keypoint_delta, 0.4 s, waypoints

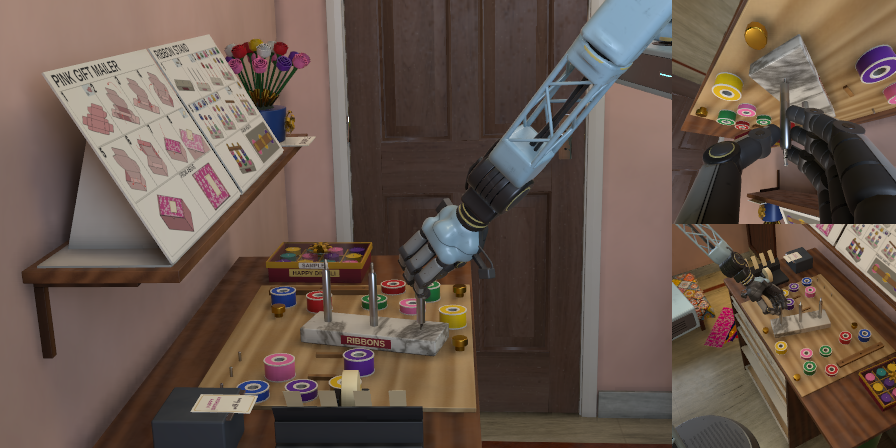R 140 531 1646, -42 74 53, -82 -6 -57, 11, tips 0 -16 175, 30 11 177, 0 18 179, -30 10 177. Camera 680, -1 25 97, 100 4 0

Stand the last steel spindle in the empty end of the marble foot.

R500507500492500493509502506t500505498i500500500m500489496r500500500
